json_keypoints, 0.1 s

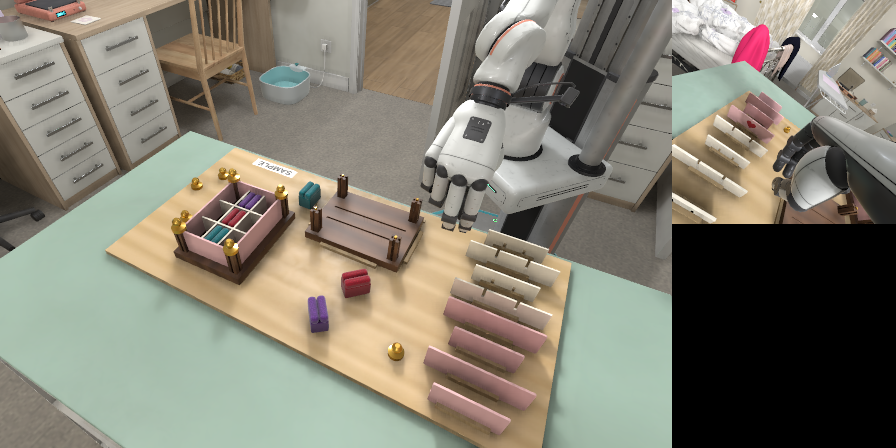R 454 318 129, 2 0 -100, 75 66 2, 7, tips 22 53 176, 33 81 178, 9 82 178, -14 57 93, -30 56 84. Camera 853 740 632, -25 -67 -70, -94 35 1
{"arm": {"points": [451.6, 317.2, 248.7, 443.8, 308.7, 128.5, 464.4, 326.7, 129.0], "thumb": [21.7, 53.0, 175.6], "index": [33.1, 81.1, 177.6], "middle": [8.8, 82.3, 177.7], "ring": [-14.0, 57.1, 92.7], "little": [-30.3, 55.5, 83.8]}}

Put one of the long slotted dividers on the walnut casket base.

{"arm": {"points": [428.6, 334.6, 245.0, 417.1, 324.2, 125.0, 440.9, 345.0, 125.0], "thumb": [21.2, 50.0, 177.0], "index": [33.7, 83.0, 178.0], "middle": [8.8, 83.2, 177.8], "ring": [-14.1, 57.4, 94.2], "little": [-30.3, 55.9, 84.3]}}
